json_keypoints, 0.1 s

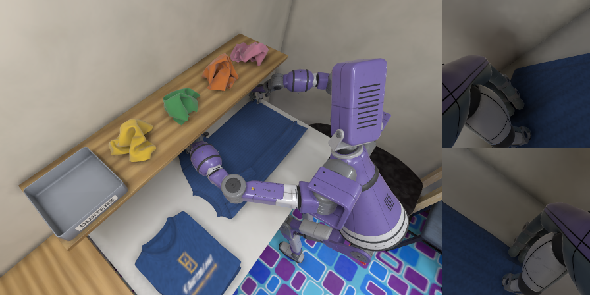R 669 -268 796, 0 1 -100, 100 -1 0, 24, tips 15 27 124, 21 66 125, 4 66 125, -13 65 122. L 742 264 796, 0 0 -100, -100 1 0, 25, tips 15 -26 125, 21 -66 125, 4 -66 125, -13 -66 122. Base. Camera 163 658 1826, 36 -43 -83, -77 -64 0
{"right": {"points": [668.2, -268.8, 915.8, 646.7, -267.5, 795.7, 690.4, -267.9, 795.8], "thumb": [14.7, 27.4, 124.2], "index": [21.2, 66.4, 125.3], "middle": [3.9, 65.9, 125.1], "ring": [-12.8, 65.2, 122.0]}, "left": {"points": [741.7, 264.0, 916.0, 719.8, 263.9, 795.9, 764.7, 263.5, 796.1], "thumb": [14.8, -26.3, 124.5], "index": [21.3, -66.3, 125.4], "middle": [4.0, -65.9, 125.3], "ring": [-12.7, -65.8, 121.9]}, "base": [0.0, 0.0, 0.000]}

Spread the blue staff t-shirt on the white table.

{"right": {"points": [665.4, -269.6, 911.8, 647.1, -268.4, 791.8, 683.8, -268.7, 791.8], "thumb": [14.7, 31.4, 124.2], "index": [21.2, 61.4, 125.3], "middle": [3.9, 60.9, 125.1], "ring": [-12.8, 59.2, 122.0]}, "left": {"points": [739.3, 264.0, 911.0, 720.9, 264.0, 791.0, 757.4, 263.8, 791.0], "thumb": [14.8, -31.2, 124.5], "index": [21.3, -61.3, 125.4], "middle": [4.0, -60.9, 125.3], "ring": [-12.7, -59.8, 121.9]}}
